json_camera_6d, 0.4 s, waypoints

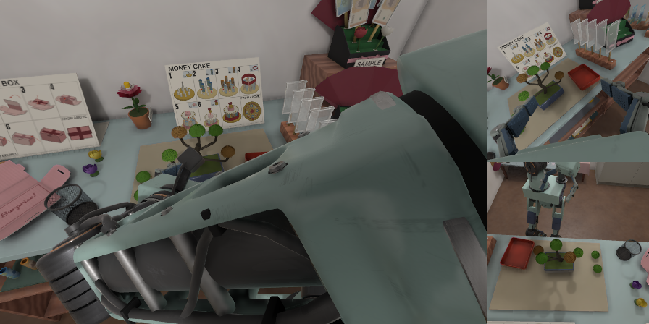R -63 26 446, 23 -24 95, 96 22 -17, 138. Camera 618, 0 -70 -72
{"arm": {"position": [-0.063, 0.026, 0.446], "rotation": [0.167, -0.946, -0.276, 0.960, 0.221, -0.174], "gripper": 0.138}}

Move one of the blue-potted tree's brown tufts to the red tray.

{"arm": {"position": [-0.061, 0.005, 0.467], "rotation": [0.396, -0.896, -0.204, 0.868, 0.437, -0.235], "gripper": 0.138}}
